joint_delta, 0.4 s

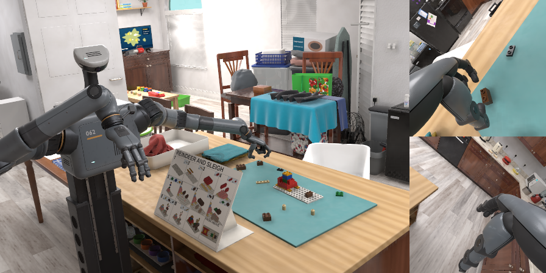R joints 75 67 -39 114 -107 97 -122, 495 -103 409, 0 0 -100, 100 0 0, 96, tips 17 -13 122, 29 106 123, 6 107 125, -18 107 121. L joints -45 55 41 60 75 -39 -1, 44 872 49, -1 0 -100, -46 -89 1, 28, tips 17 -16 107, 27 -77 109, 6 -44 75, -13 -40 66. Torso joints 755. Base. Camera 1560 -650 862, -76 58 -30, 63 78 -8

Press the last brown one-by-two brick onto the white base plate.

R499501501501501499500500t500500500 L555495474439509524444501t500500500i500500500m500500500r500500499 B500500500
